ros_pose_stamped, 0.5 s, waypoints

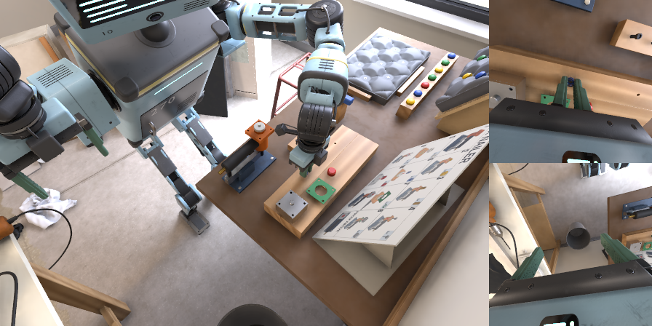R 340 -344 363, 0 0 -100, 0 100 0, 110. L 551 100 62, -1 0 -100, 0 100 0, 13. Base. Camera 787 -312 768, -45 37 -82, 71 69 -8
right_pose: {position: {x: 0.3402, y: -0.3439, z: 0.3627}, orientation: {x: 0.001, y: 1.000, z: 0.000, w: 0.001}}
right_gripper: {position: 0.1100}
left_pose: {position: {x: 0.5508, y: 0.1003, z: 0.0625}, orientation: {x: 0.001, y: -1.000, z: 0.002, w: 0.003}}
left_gripper: {position: 0.0129}
base: {forward: 0.0000, left: 0.0000, turn_left: 0.000}

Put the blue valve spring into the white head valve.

left_pose: {position: {x: 0.5362, y: 0.0984, z: 0.0997}, orientation: {x: 0.000, y: -1.000, z: 0.002, w: 0.003}}
left_gripper: {position: 0.0075}
base: {forward: -0.0001, left: 0.0001, turn_left: 0.000}
